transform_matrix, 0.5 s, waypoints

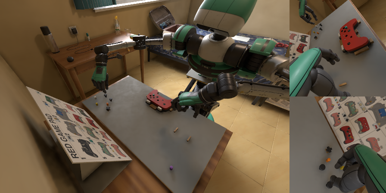R 639 -365 91, 0 1 -100, 80 60 0, 8, tips 15 30 124, 15 63 125, 7 44 74, -10 40 66, -21 39 60. L 503 73 117, 0 0 -100, -16 99 0, 78, tips 15 0 124, 24 -93 125, 6 -94 125, -10 -40 66, -21 -39 60. Base. Camera 913 213 564, -54 -52 -67, -68 73 -2
right matrix: -0.602 0.798 -0.004 0.639 0.798 0.602 0.010 -0.365 0.010 0.003 -1.000 0.091; gripper: 0.008; thumb: 0.015 0.030 0.124; index: 0.015 0.063 0.125; middle: 0.007 0.044 0.074; ring: -0.010 0.040 0.066; little: -0.021 0.039 0.060
left matrix: -0.986 -0.164 0.003 0.503 -0.164 0.986 0.003 0.073 -0.003 0.002 -1.000 0.117; gripper: 0.078; thumb: 0.015 0.000 0.124; index: 0.024 -0.093 0.125; middle: 0.006 -0.094 0.125; ring: -0.010 -0.040 0.066; little: -0.021 -0.039 0.060
base: 0.000 0.000 0.000

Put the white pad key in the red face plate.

right matrix: -0.495 0.869 0.004 0.691 0.869 0.495 -0.003 -0.425 -0.005 0.002 -1.000 0.073; gripper: 0.009
left matrix: -0.986 -0.164 0.002 0.503 -0.164 0.986 0.002 0.073 -0.003 0.002 -1.000 0.117; middle: 0.006 -0.093 0.125
